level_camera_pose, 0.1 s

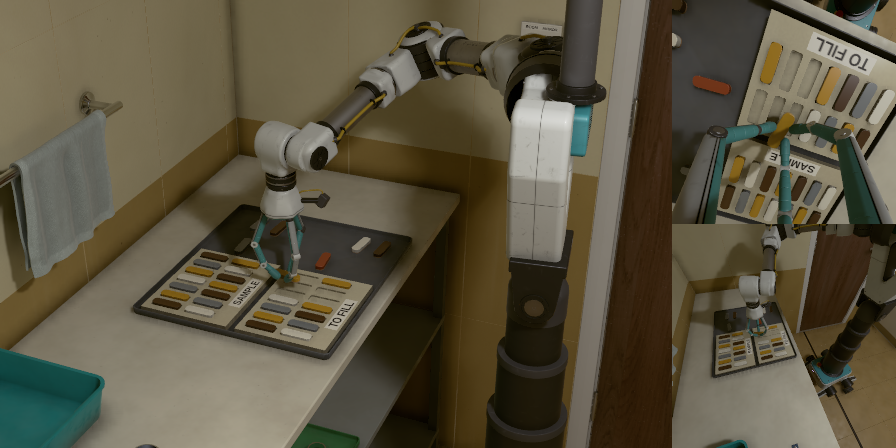R -114 1136 1846, 0 100 0, -53 1 -85, 19, tips 0 -20 199, 11 8 198, -11 8 198. Base. Camera 1188, 0 48 88, 100 1 0
R472784712500600500447501415019t500500500i500500500m500500500 B500500500

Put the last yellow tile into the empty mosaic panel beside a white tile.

R473785707500600500458500409004t500506498i497496499m503496499
